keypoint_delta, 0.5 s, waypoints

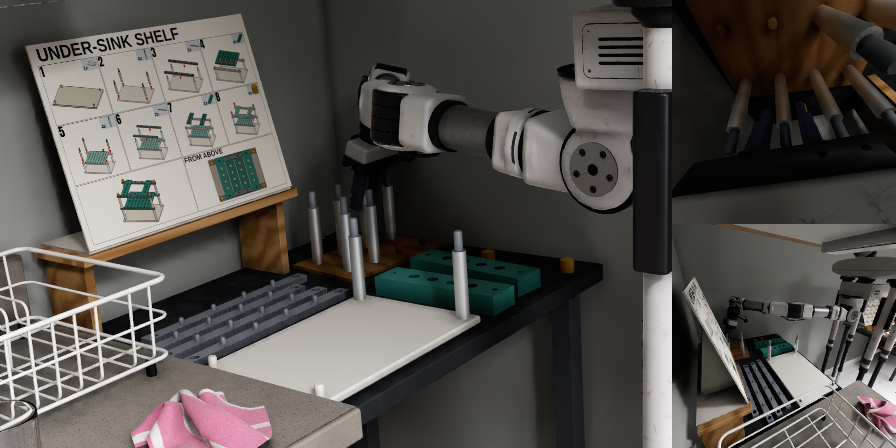R 10 452 1891, -26 94 23, -66 0 -76, 33. Base. Camera 1406, -2 25 97, 100 9 0

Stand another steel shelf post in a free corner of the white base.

R496514504478500475521500525
